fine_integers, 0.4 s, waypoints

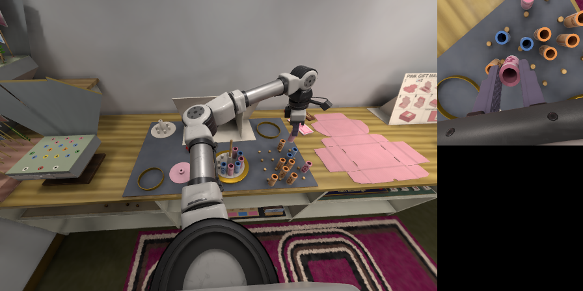R 692 -354 193, -9 -24 -97, -92 40 -1, 23. Base. Head -3 48. Camera 249 -4 614, 67 -3 -74, -5 -100 0
69197,-35386,19335,15985,-24457,2225,2257,0,0,0,-523,8384

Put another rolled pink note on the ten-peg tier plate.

57378,-25533,19187,13395,-25788,1733,2068,-4,-4,-2,-529,8386
